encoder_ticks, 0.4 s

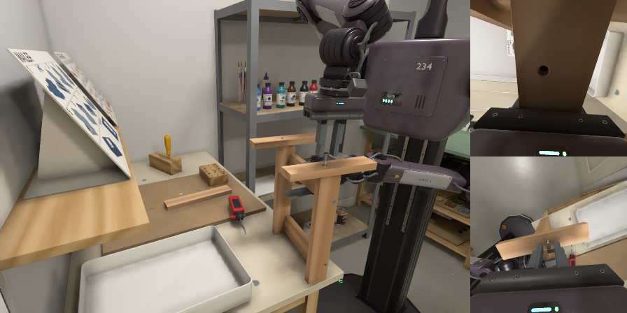R joints 131 0 -123 81 -67 44 108, 511 9 376, 1 -2 -100, 86 -50 2, 22. L joints -10 -2 -47 106 29 -6 77, 503 -90 259, 95 -31 -2, -1 1 -100, 59. Torso joints 820. Base. Camera 1006 320 574, -57 -74 -36, -79 61 -1
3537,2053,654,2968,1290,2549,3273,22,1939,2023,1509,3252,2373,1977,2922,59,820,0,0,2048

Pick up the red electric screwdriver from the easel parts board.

3591,2083,639,2983,1297,2583,3206,62,1939,2024,1504,3237,2378,1993,2914,49,819,0,0,2048
